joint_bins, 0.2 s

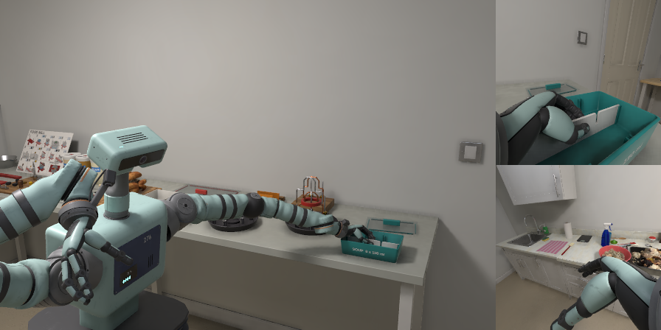R joints 24 114 38 128 -148 143 -89, 363 -365 1284, 74 10 -67, 3 -99 -12, 81, tips 13 -10 103, 18 89 104, 3 90 105. L joints 47 77 -61 41 -147 9 -55, 582 749 918, 78 -3 -62, -17 -97 -17, 3, tips 15 -34 102, 18 -52 104, 4 -48 101. Torso joints 229. Base. Camera 861 -848 1633, -43 87 -25, 90 44 -2

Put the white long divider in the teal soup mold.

129 127 128 128 126 130 126 255 128 128 128 128 128 128 128 128 128 129 137 126 140 130 134 127 48 128 134 128 128 124 128 128 124 129 128 128 128 128
